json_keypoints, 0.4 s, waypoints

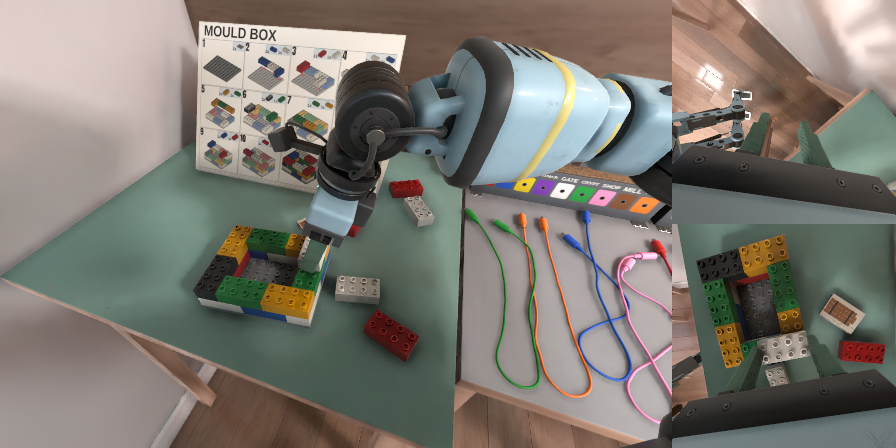R 497 -42 66, 12 28 -95, 92 -39 0, 63. L 378 401 150, 0 0 -100, 100 -5 0, 41. Base. Head -11 44. Camera 221 -16 374, 70 -14 -70, -20 -98 0
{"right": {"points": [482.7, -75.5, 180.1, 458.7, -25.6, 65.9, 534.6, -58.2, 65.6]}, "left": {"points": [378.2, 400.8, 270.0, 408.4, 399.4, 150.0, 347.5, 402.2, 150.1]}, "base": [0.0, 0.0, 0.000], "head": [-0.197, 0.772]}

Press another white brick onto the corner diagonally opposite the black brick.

{"right": {"points": [483.4, -75.9, 178.0, 463.3, -27.0, 64.3, 530.1, -55.6, 63.4]}, "left": {"points": [378.1, 400.2, 270.8, 408.4, 399.2, 150.7, 347.5, 402.0, 150.8]}, "base": [0.0, -0.1, 0.000]}
